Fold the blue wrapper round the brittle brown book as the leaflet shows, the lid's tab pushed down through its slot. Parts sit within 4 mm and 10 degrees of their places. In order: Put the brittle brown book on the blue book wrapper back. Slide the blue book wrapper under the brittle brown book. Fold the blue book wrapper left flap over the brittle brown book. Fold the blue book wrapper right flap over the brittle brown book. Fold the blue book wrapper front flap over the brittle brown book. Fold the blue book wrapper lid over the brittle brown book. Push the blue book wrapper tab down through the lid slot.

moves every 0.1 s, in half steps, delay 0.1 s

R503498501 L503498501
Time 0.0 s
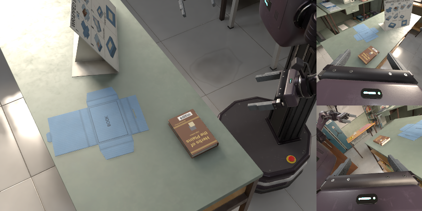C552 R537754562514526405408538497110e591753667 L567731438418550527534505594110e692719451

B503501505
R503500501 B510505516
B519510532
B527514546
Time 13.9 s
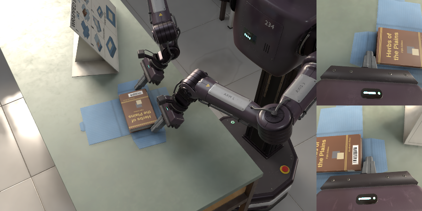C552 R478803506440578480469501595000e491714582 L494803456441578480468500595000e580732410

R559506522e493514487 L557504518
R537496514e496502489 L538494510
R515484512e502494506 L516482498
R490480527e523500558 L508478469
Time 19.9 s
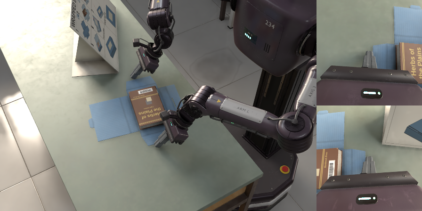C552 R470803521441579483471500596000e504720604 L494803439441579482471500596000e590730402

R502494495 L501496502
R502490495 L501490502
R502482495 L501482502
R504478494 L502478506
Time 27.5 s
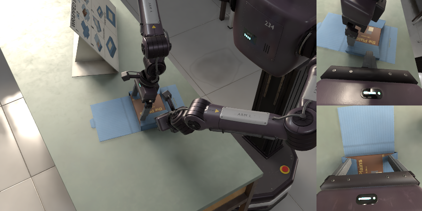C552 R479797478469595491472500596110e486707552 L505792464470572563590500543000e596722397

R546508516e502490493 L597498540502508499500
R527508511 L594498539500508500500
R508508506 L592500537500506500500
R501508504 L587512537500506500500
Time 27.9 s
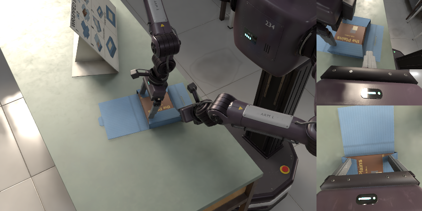C552 R484797480469595491472500596110e487705552 L526792473473572564592500538000e609723393

L578526534500506500500
L545540524
L511548513
L496540508
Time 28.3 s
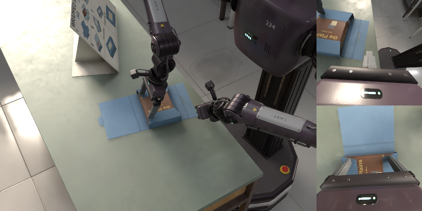C552 R484797480470595491472500596110e487705552 L536800478475572565593501536000e613727392

L496528501499502498500
L500512500
L500504500500500500500
hold
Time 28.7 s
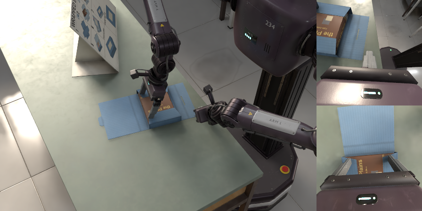C552 R484797480470595491472500596110e487705552 L536803478476572565594500535000e612729393

hold
R501508504502500499486 L495502498
L490502495
L485500493498498501500
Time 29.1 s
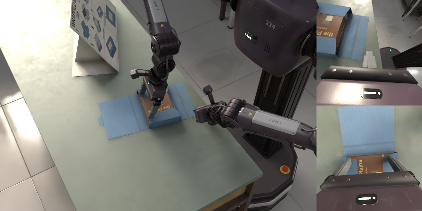C552 R484797480470595491472500596110e487705552 L536803478476571566594499535000e611729393

L485500493
L490500497
hold
R501508508500500500500 L496496501
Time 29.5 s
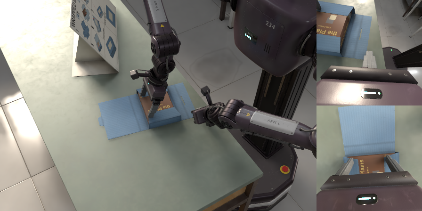C552 R484797479470595491472500596097e487705551 L534803477476572565594500535000e610729393

L496490501
L496480501499498503500
L494472500498498507500
L491468499495500517500
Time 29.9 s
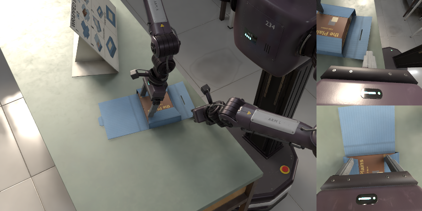C552 R484797480470595491472500596096e487705552 L533800477474572564593502536000e611727393

L487468498490500527500
L482470496488500532500e521488495
L477474495488500532500e520492495
L475480494488500532500e518496496
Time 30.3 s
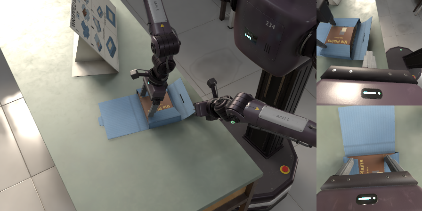C552 R484797480469595491472500596096e487705552 L530794476459570559591524534000e616725391

L472486493490498527500e510502499
L467492491493498517500
L465498491497500510500
L468500492
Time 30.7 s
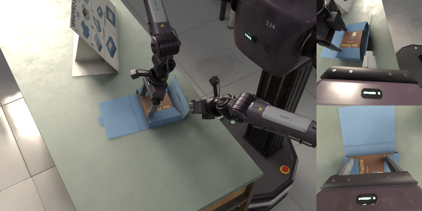C552 R484797480469595491472500596096e487705552 L523792474449566555586539533000e616725391

L470504494
L475508496499500498500
L480508497501500496500
L484506497502500495500
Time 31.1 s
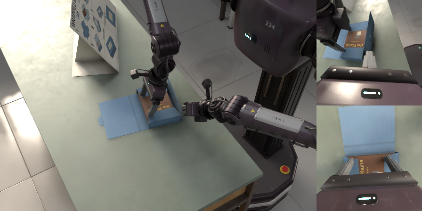C552 R484797480469595491472500596096e487705552 L518793472450566556587537533000e612726392

L486508496502498493500
L489510498504498488500
L490512497505500483500
L493514498505500483500
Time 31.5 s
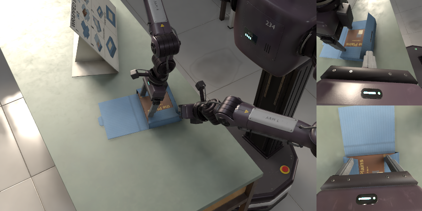C552 R484797480469595491472500596096e487705552 L515794472456568558589529534000e608726393

L497518499504498486500
L501518502502500489500
L503516501500500489500
L505512502499500496500
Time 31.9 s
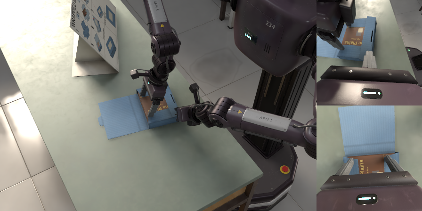C552 R484797480469595491472500596096e487705552 L514796471461570560591521535000e605726394

L505506502497500503500
hold
hold
hold
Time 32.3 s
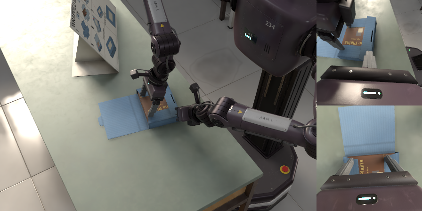C552 R484797480469595491472500596096e487705552 L514795471460569560591523535000e606726394

R497480503502496499460
R492456501500490500460e506470511
R480462490497480503460e506470517
R471486483498470505460e502492516
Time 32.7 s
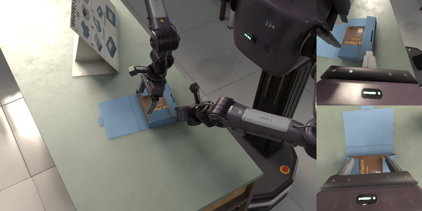C552 R482791479470595488464500593079e488700554 L514795471460569560591523535000e606726394

R465498480498466505460
R465502480498466505460
R467502480496466506460
R469500479496466506460
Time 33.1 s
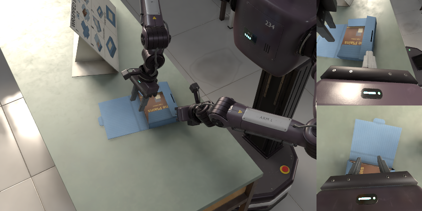C552 R474792474470593479441500580033e487702558 L514795471460569560591523535000e606726394

R467500480496466506467
R467500480495466504500
R467500480495466504500
R470502481493466505500
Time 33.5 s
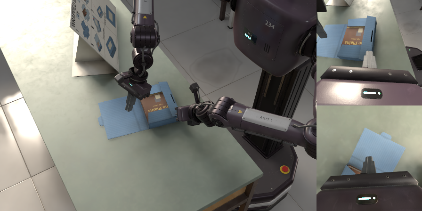C552 R467792469474591468422499562000e487703562 L514795471460569560591523535000e606726394

R470502481493466505500
R470500481495466504500
R469500479494466502500
R472500480494466502500e499502490
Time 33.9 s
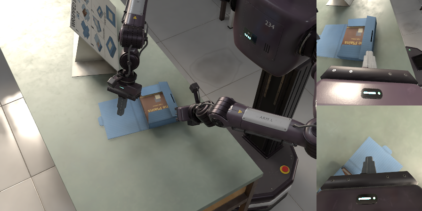C552 R459792465482589459408500540000e487705563 L514795471460569560591523535000e606726394

R472500480492466503500e498500484
R470498481492466503500e498504482
R471500483494466502500
R472502480494466500500
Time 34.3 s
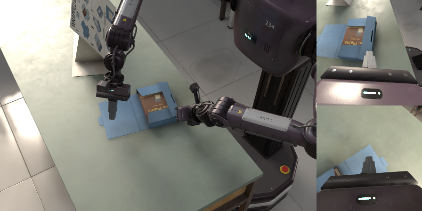C552 R453793460492587451401499514000e487705560 L514795471460569560591523535000e606726394

R472502480494466500500
R472500482494466500500
R472500482494466500500
R473506484494468500500
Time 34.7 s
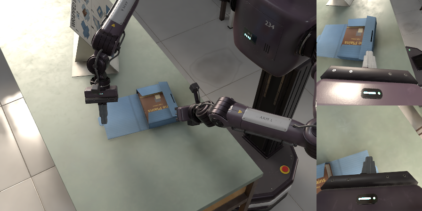C552 R446793456506584447401500488000e486708552 L514795471460569560591523535000e606726394

R483528489496476499500
R494550494497484499500
R499548498
R503534501498498501500
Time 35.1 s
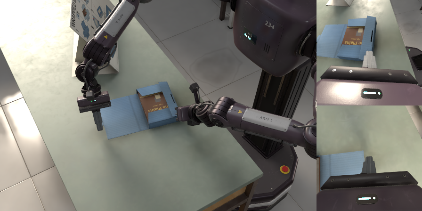C552 R443802454514583446403500474000e486714544 L514795471460569560591523535000e606726394

R503516503
hold
hold
R506502504
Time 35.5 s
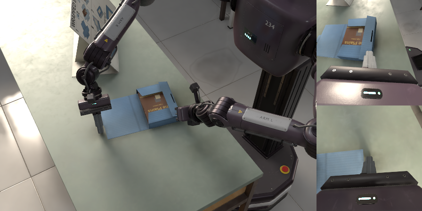C552 R443803454514583445404499474000e486715544 L514795471459569560591523535000e606726394

R512500509
R514500510
R513498508
R510498503
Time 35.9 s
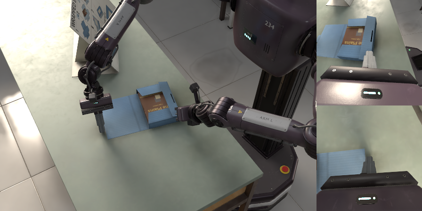C552 R445803455514583446403499474000e486714546 L514795471460569560591523535000e606726394

hold
R506494500
R506488500
R507480502
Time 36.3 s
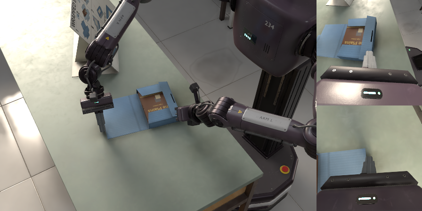C552 R445802455514583446403499474000e486713547 L514795471460569560591523535000e606726394

R509474501
R510466503
R511462502
R514460504
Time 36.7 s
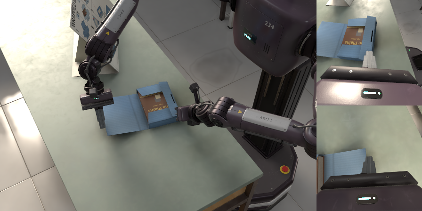C552 R446796456514583446403499474000e486710549 L514795471460569560591523535000e606726394

R517460505
R518462504
R518466504
R518470504
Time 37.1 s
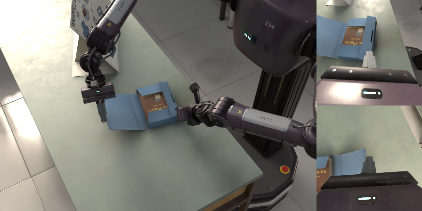C552 R449788456514583446403499474000e487705553 L514795471460569560591523535000e606726394

R516476503
R502486499501500497500
R485498495502500495500
R473524490502500489500
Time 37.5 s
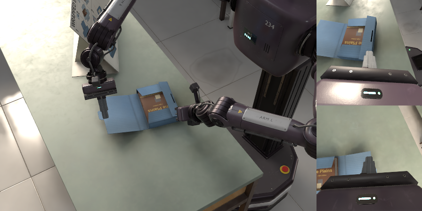C552 R449785456515583447403501474000e487704552 L515795471460569559591523535000e606726394

R471550491503500484500
R479562495505500483500
R490560497505500483500
R500548500504500486500
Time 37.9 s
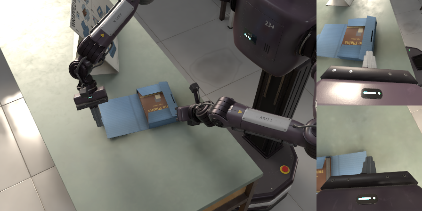C552 R444798455526582449405515474000e488714538 L514795471460569560591523535000e606726394

R505534502502502489500
R505516502502502493500
R503504501
hold
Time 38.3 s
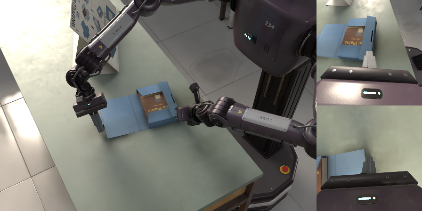C552 R444802455531581451405521475000e489719533 L514795471460569560591523535000e606726394

hold
hold
hold
R501498504
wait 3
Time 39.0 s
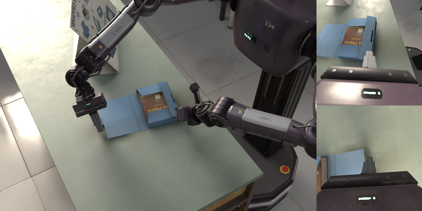C552 R444802455531581451405521475000e488719533 L514795471460569560591523535000e606726394

R503502503498500507500
R505502502497500516500
R506500504494500519500
R506500504495500521500
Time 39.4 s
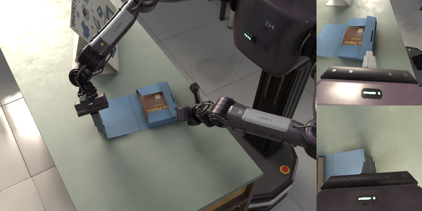C552 R444803455523583449404511475000e487716540 L514795471460569560591523535000e606726394

R505500502496500518500
R504500501496500514500
R507500502496500508500
R510498503
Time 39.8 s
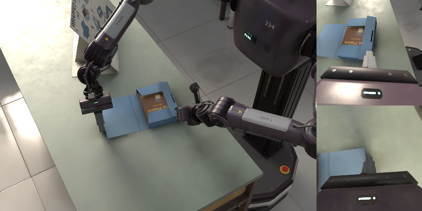C552 R445803455514583446403500474000e486714546 L514795471460569560591523535000e606726394

hold
R507498502
R507494502
R507490502
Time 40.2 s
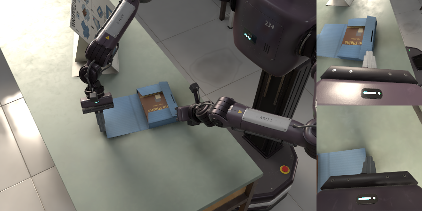C552 R445803456513583446403499475000e486714547 L514795471460569560591523535000e606726394

R507482502502498495500
R510476503503498490500
R510470503503500484500
R511466502505500479500
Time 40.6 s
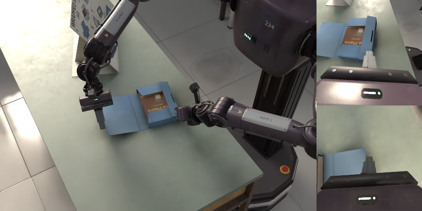C552 R446798456519583447404506474000e486712546 L514795471460569560591523535000e606726394

R514462504506500476500
R516462503507500478500
R518462504506500481500
R519462506504500482500
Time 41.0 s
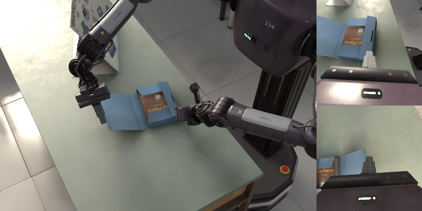C552 R449790457532581451406522475000e487709541 L514795471460569560591523535000e606726394

R522464507504500486500
R522468507503500490500
R515478505
R505492502499500498500
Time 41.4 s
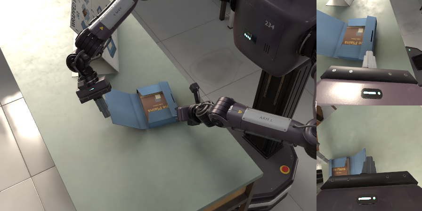C552 R452783458539579453408530475000e488706541 L515795471460569560591523535000e606726394

hold
hold
R510490503502500495500
R519478506502500489500
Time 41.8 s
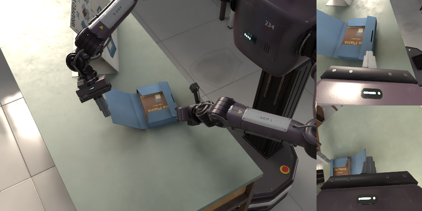C552 R453782458540579453408532476000e488706541 L514795471460569560591523535000e606726394

R529470509504500486500
R534468511504500488500
R536470513502500493500
R540470511
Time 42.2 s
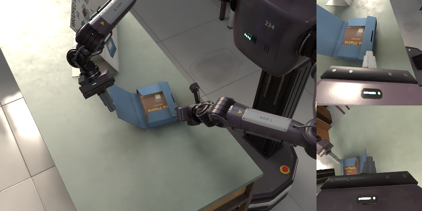C552 R459776460546576455411540477000e488702544 L514795471460569560591523535000e606726394

R543474514
R548478515499500503500
R550482516498500507500
R555484517499500509500
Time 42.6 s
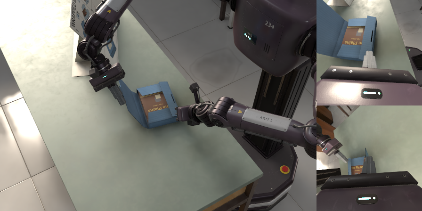C552 R469771463544577454410537476000e488699557 L515795471460569560591523535000e606726394

R557488516499500509500
R557494516498500507500
R555500518498498505500
R555506518498498505500
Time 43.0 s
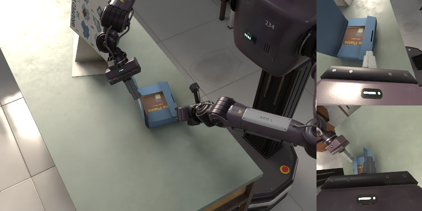C552 R481770467540579453408532476000e489700568 L515795471460569560591523535000e606726394

R554510519499500503500
R549518525
R544528533500500500500
R538536542499500503500
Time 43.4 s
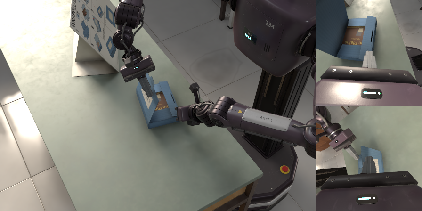C552 R492774472538579452408530476000e491703577 L515795471460569560591523535000e606726394

R527538539499500504500
R515536531499500504500
R505530521
R500522513
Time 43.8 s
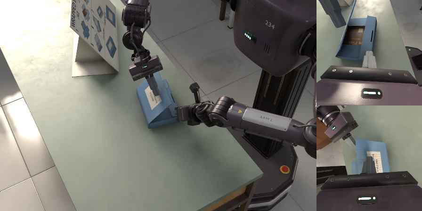C552 R495782479536580451407527476000e492707584 L515795471460569560591523535000e606726394

R500510506
R501502502
hold
hold
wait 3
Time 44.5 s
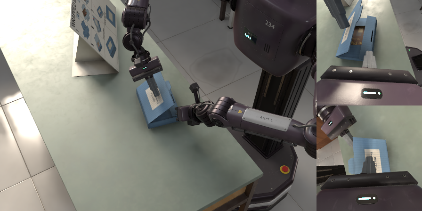C552 R495783480536580452407527476000e492707584 L514795471460569560591523535000e606726394

R499500498
hold
R502498499
hold
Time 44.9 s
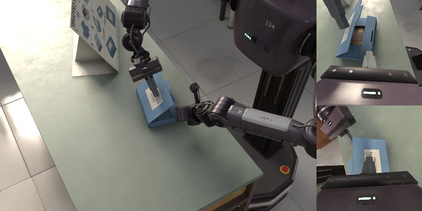C552 R495783479536580452407527476000e492707584 L514795471460569560591523535000e606726394

R500500500500500500540
R493502498498498501540 L510508503
R483504495496498499540 L515508505
R481506494497500499540 L517508507
